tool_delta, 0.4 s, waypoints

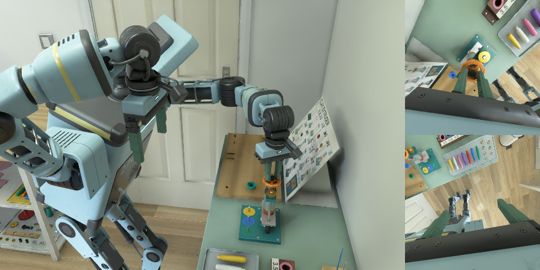R -122 395 630, 0 100 0, -30 0 -95, 110. L 208 679 862, 0 100 0, -95 0 -31, 23. Base. Camera 904, -1 52 86, 100 2 0

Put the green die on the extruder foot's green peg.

R500500500 L477497482500508498500 B500500500
